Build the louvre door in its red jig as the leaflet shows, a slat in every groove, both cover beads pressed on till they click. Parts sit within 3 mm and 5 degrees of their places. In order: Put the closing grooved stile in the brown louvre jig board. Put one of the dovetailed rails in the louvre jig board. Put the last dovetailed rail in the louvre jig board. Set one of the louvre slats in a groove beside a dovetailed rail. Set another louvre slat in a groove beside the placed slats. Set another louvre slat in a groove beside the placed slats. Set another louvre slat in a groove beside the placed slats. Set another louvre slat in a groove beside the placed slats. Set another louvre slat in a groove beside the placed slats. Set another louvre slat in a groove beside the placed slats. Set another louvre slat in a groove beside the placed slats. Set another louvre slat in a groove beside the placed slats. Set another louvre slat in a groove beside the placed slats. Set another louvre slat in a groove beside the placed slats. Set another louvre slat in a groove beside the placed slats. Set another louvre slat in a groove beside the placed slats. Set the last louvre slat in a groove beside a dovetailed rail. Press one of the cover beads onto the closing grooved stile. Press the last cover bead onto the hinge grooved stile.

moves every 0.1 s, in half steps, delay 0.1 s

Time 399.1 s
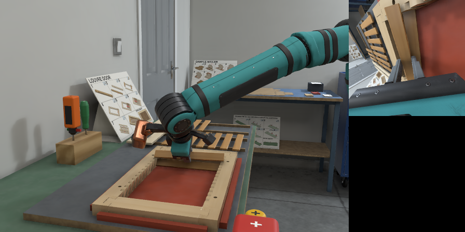C511 R506582497519571568483571431025

R497502497
R498502499500502502500
R497504497501504504500
R498508490501504506500
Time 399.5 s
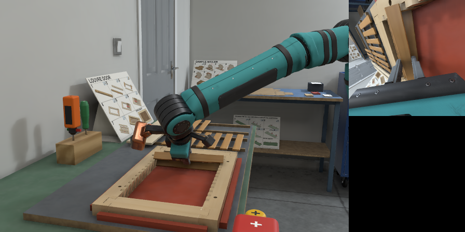C511 R506583496519571568483570431025

R498512486
R498514486
R498512486
R500508492
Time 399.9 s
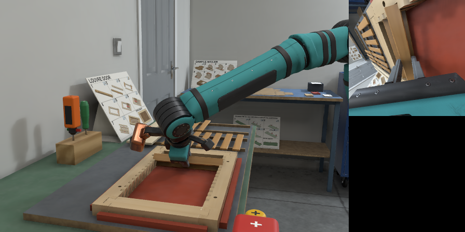C511 R505584494519571568480570432025

hold
hold
hold
R502498501500500500510
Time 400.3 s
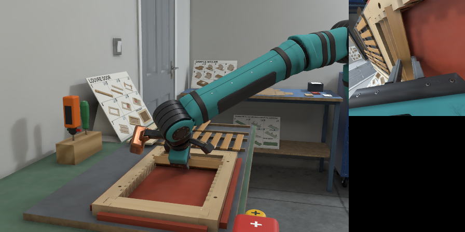C511 R505586493519571568480570432025

R502498501500500500508
hold
hold
R502494499
R499476488
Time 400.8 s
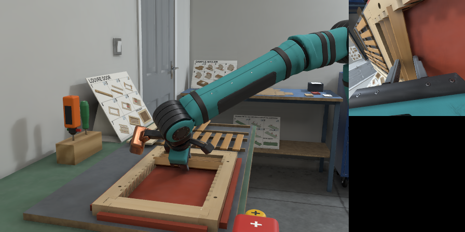C511 R505586493519571568480570432033

R496454485498498501500
R501440512493490498500
R509440554488478493500
R517456601483466490500
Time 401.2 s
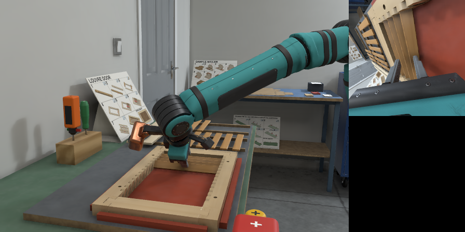C511 R504581492518572567481570431033

R524474630479460488500
R527490645478456487500
R531498650477454488500
R531500652478452488500
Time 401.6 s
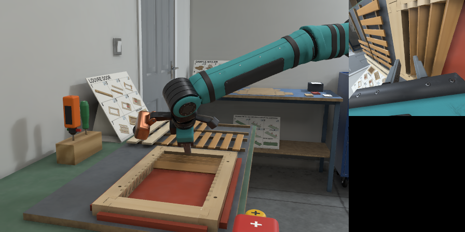C511 R507576508511577563499563422033

R532500652477452488500
R531500652477454489500
R533500652476454489500
R532500651476454489500
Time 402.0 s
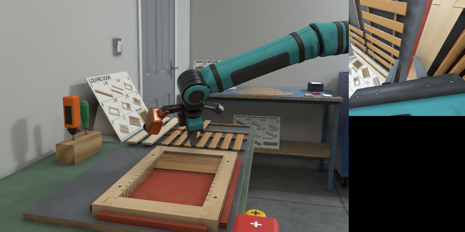C511 R511577531502584554523552418033

R533500652477454488500
R533498651479454489500
R534498651479454487500
R533498651478454487500
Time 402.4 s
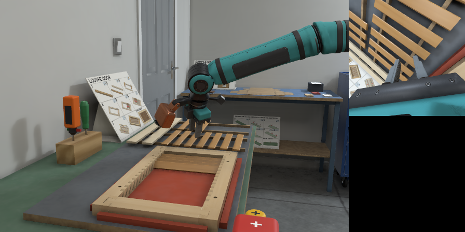C511 R516577554496591542545539420033

R535500650477452487500
R534500651477452488500
R535498650478454489500
R537498649479454488500
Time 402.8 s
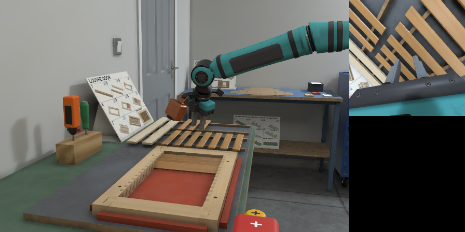C511 R521577577493595529566526430033

R537498649478454488500
R537498648479454487500
R537500649478454487500
R537504645479454485500
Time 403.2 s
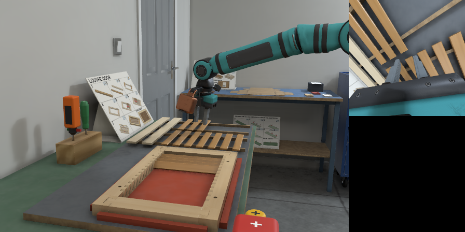C511 R526578599494599516583514446033

R535508639479458487500
R530518615483464488500
R523526586488474492500
R515524552492484496500
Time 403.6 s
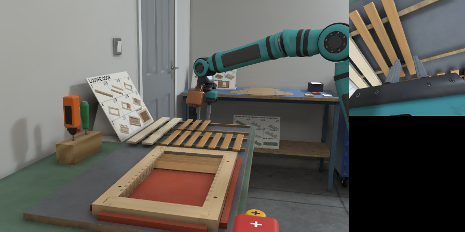C511 R531579621498600503594503465033

hold
hold
hold
hold
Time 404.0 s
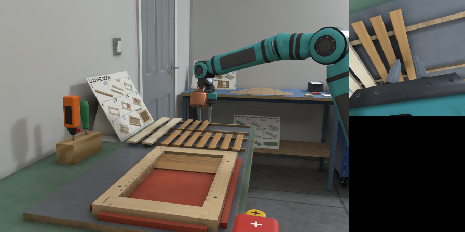C511 R532582627500600500596500472033

hold
hold
hold
R500496494
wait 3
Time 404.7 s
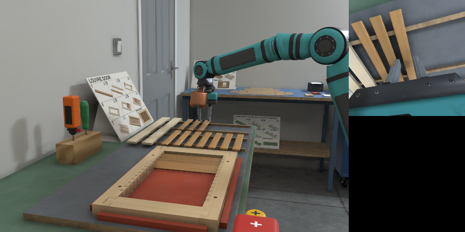C511 R532582627500600500596500472033

hold
R502510499
R504524499502498499500
R504534499
R504534499
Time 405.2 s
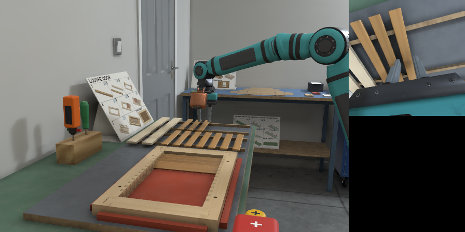C511 R532584627500600500596500472033

R501524498500500500500
hold
R501504498
hold
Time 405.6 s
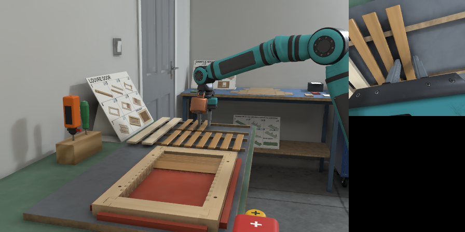C511 R532589627500600500596500472033

hold
R502496499500500500467
hold
hold
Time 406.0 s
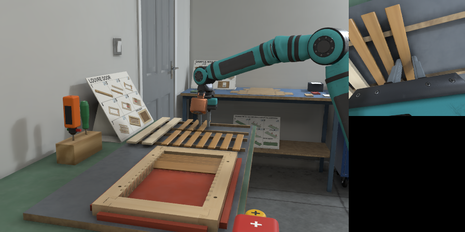C511 R532589627500600500596500472025

hold
R501492498
R501472496
R498450486502504501500
R491440455507514504500
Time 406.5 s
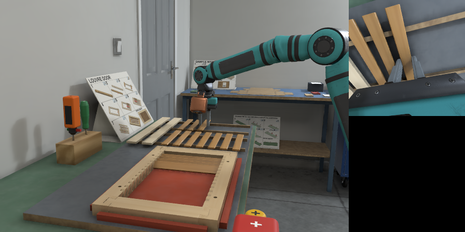C511 R532587627500600500596500472025

R482446416514526506500
R474462382519536509500
R472478364523540511500
R471488357523542514500
